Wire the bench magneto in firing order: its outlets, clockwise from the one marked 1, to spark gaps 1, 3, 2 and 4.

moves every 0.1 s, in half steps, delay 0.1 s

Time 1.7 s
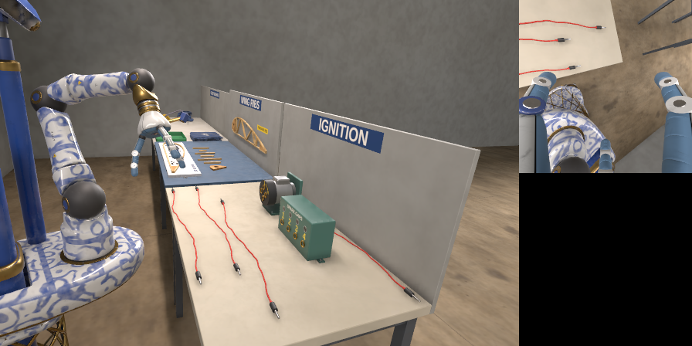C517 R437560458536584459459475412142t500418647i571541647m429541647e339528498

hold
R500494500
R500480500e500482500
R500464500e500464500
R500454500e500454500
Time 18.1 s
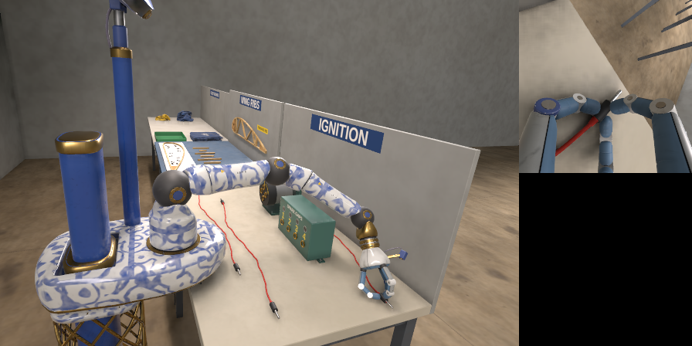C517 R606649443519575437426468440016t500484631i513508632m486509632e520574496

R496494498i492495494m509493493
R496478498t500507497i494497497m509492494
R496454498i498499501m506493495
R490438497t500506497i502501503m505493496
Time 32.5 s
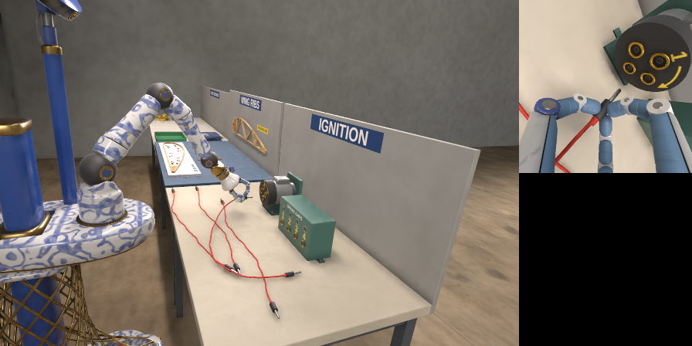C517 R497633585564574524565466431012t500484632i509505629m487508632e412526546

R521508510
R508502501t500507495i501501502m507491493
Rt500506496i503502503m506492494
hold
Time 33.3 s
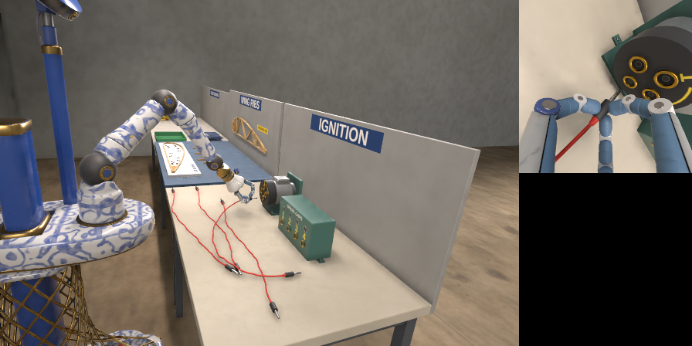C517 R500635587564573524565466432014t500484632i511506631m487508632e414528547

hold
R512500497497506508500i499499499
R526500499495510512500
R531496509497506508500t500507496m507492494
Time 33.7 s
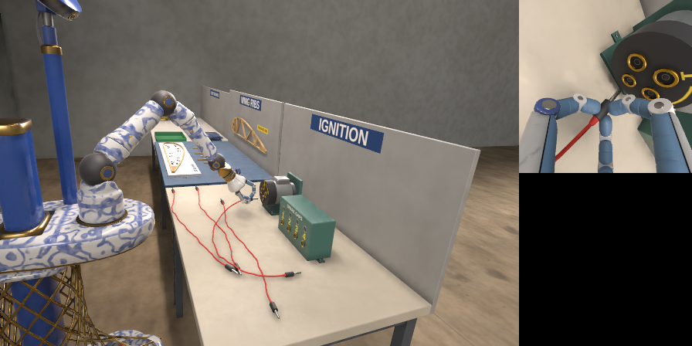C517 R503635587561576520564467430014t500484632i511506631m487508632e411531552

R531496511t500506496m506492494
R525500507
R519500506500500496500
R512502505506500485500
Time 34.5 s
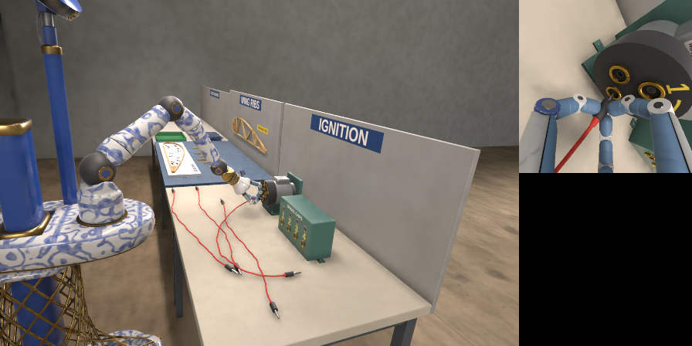C517 R510634590577559526556459428013t500484632i510505630m487508632e422534546

R502498504514496467500t500505497i499500499m505494496
R502500502508498479500i499500500m506493495
Rt500506496i499499499m507492494
R502500500502500498500t500507495i498499498m508492493
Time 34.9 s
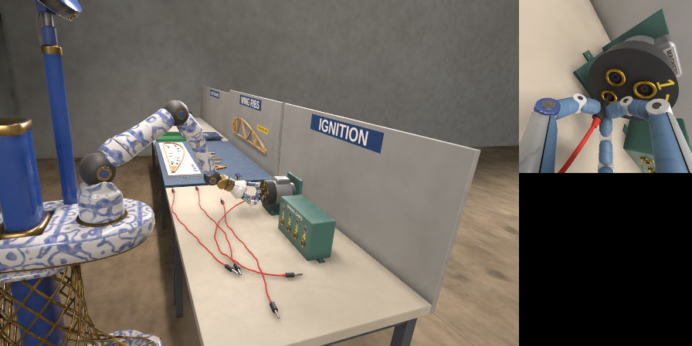C517 R510634590584545530550455426011t500484632i508504628m487508632e425537546

Rt500508495i497498498m509491492
hold
Rt500507496i499500500
R502500500500500498500t500505497m507493495
R500502500503498486500t500502499m502497498
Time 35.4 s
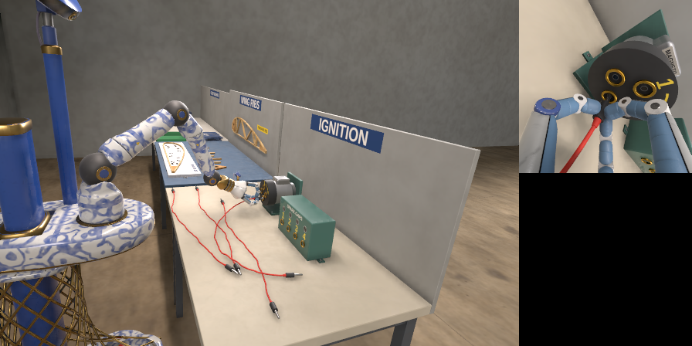C517 R511634590585544530550456425010t500484632i507503627m487508632e425538546

R500508500509498473500t500499500i501500500m499500500
R500514498512498465500i502501500m499501500
R498520496512498467500t500498500m498501500
R498516498508498479500
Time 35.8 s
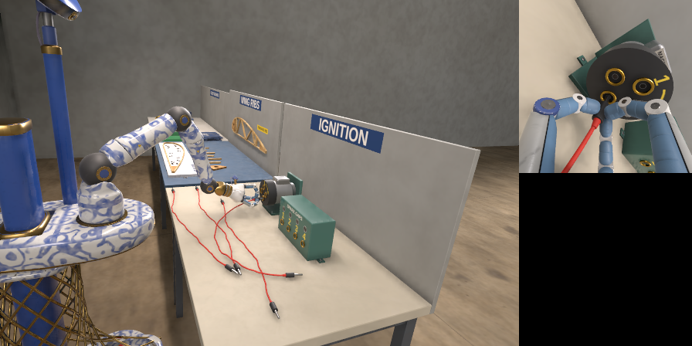C517 R511635590591524534542452423013t500483632i508504627m486509632e428548550

Rm499500500
hold
hold
Rt500505500i504503504m504497500
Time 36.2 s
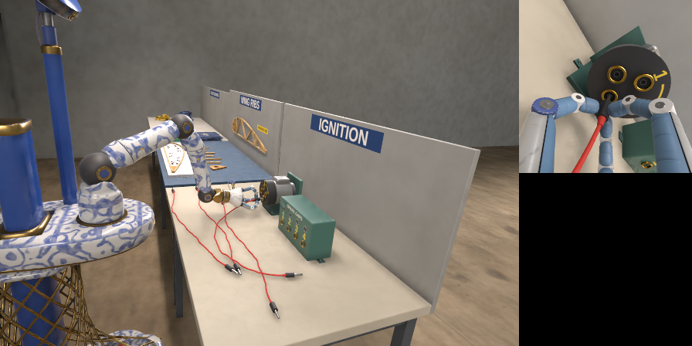C517 R510636590592517535539451422017t500482632i511506629m485510632e429551551

hold
Rt500505500m504497500
Rt500499500i501500501m500499500
Rt500508494i488493491m512493490
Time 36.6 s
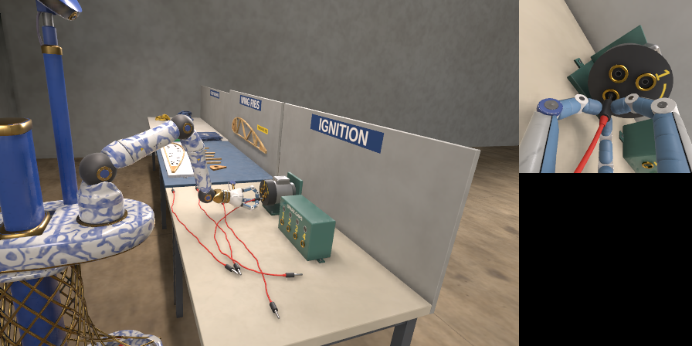C517 R510637590592518535539451422015t500486633i514509632m488508633e429551551

Rt500517486i477487479m522487477
Rt500520484i475486475m524486474
Rt500516488i477487480m521487481
Rt500518486i475486476m523486477
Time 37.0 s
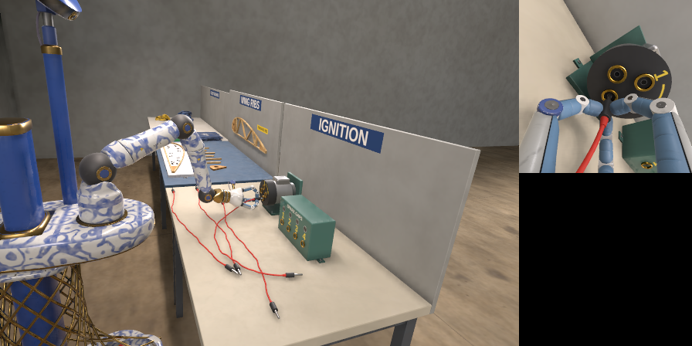C517 R511636590592517535539451422011t500487631i513508631m490507631e429551551

Rt500520484i473484472m525484473
Rt500521482i472484470m526484471
R502502500
hold
Rt500520483m526484472
R504502500
R506500501
R512498503
R517498506
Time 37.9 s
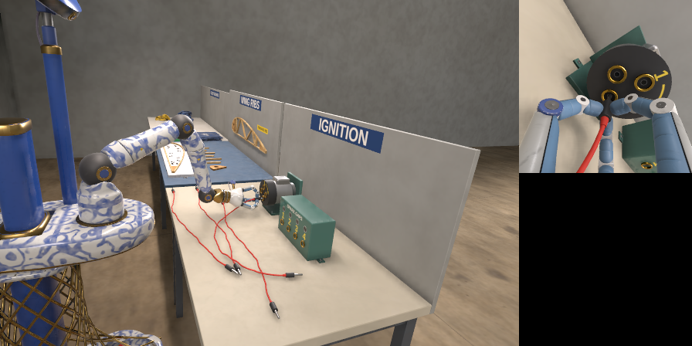C517 R511636590592517535539451422011t500488631i513508631m490507631e429551551

R519500508
R519500506
R523500508
R527500509
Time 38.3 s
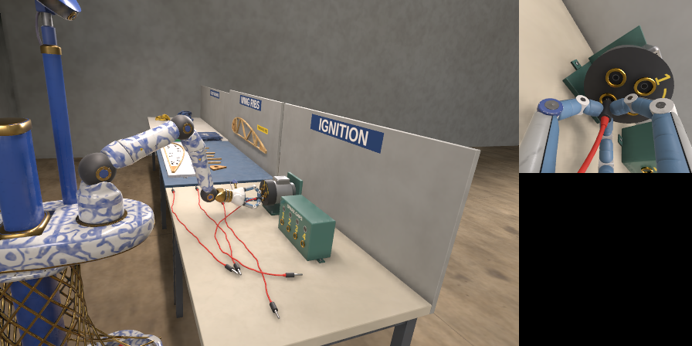C517 R513636591592517535539451422011t500488631i513508631m489507631e430552551

R525500509
R519500506
hold
R517500506
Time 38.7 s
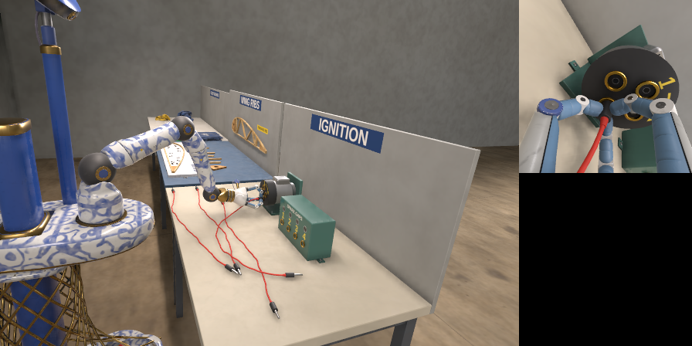C517 R515636592592517535539451422011t500487630i513508630m489507631e430553551

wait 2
R516500504t500511492i484490488m516490487
R514500503t500500501i499500500m501499500
R510500503t500499500i500501500m500500501
R506500501t500499500i501501501m499501501
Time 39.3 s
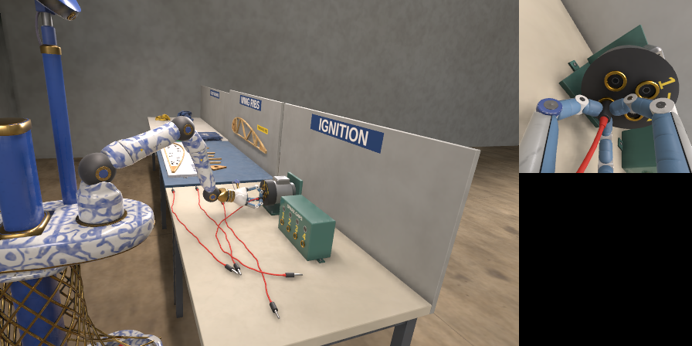C517 R516636592592517535539451422012t500486631i513508630m489507631e430552551

R492496495t500498499i502501500m499501500
R473492489t500498499i503501500m498501499
R452486481500500504500t500494500i505503501m493504500
R438478473497500508500t500493501m493504501
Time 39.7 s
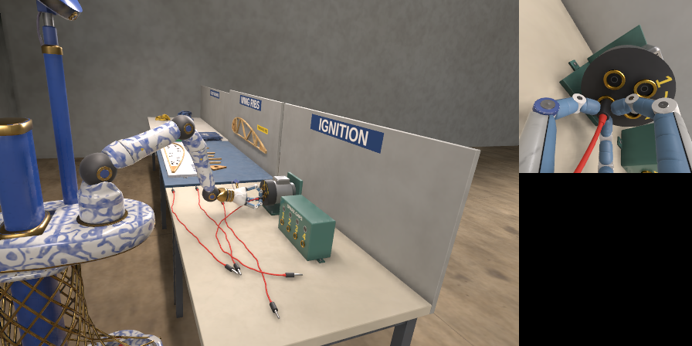C517 R512635590592518535539451422018t500483631i515509631m487508631e428548550

R440472455492502517500t500495501m494503501
R452470437489504525500t500498501i502501501
R475476417489506531500t500500501m499500501
R494486403488506533500
